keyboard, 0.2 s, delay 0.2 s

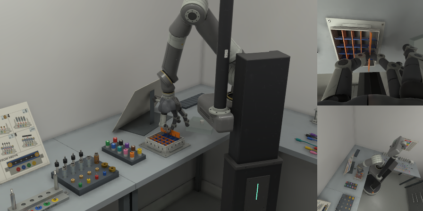R 66 897 1934, 7 100 6, 68 -9 73, 0, tips 0 -12 174, 30 98 175, 0 8 177, -30 94 176. Camera 976, 0 37 93, 100 -1 0

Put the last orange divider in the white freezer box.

> f4 s1
